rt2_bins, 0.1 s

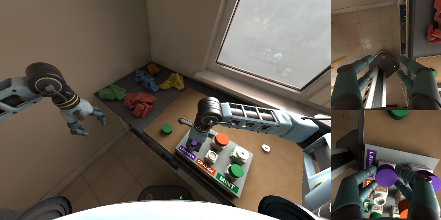R 336 -133 98, 0 0 -100, 89 -46 1, 37, tips 18 -27 131, 19 27 131, -19 26 131, -19 -26 130. L 364 296 193, 0 0 -100, 68 -73 1, 51, tips 19 34 131, 19 -34 131, -19 -34 131, -19 34 131. Base. Head 0 51. Camera 129 1 581, 63 0 -78, 0 -100 0

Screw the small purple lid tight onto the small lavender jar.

0 128 128 128 128 128 129 169 128 128 128 128 128 128 128 128 128 128 128 128 128 128 128 128 128 128 137 128 128 128 128 128 128 128 128 128 128 128 128 128 128 128 128 128
